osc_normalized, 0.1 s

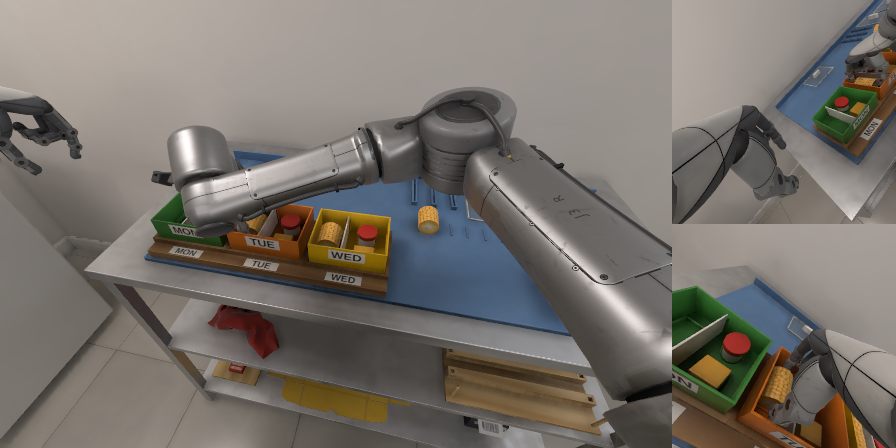R 603 179 77, 0 -1 -100, 98 -21 0, 36, tips 13 14 134, 16 86 136, 7 47 73, -11 44 65. L 601 505 223, 0 -1 -100, -86 51 0, 28, tips 14 -20 134, 16 -82 135, 7 -47 80, -11 -44 71. Base. Head 0 42. Camera 139 4 485, 74 0 -67, 0 -100 0

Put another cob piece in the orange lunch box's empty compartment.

[0.001, 0.000, 0.062, 0.000, 0.000, 0.000, 0.27, 0.000, 0.000, 0.000, 0.000, 0.000, 0.000, 0.000, 0.000, 0.000, 0.000, 0.000, 0.000, 0.000, -0.063, 0.006, -0.002, 0.002, 0.014, 0.27, 0.000, 0.025, 0.000, 0.000, -0.019, 0.000, 0.000, 0.000, 0.000, 0.000, 0.000, 0.000, 0.000, 0.000, 0.000, 0.000, 0.000]
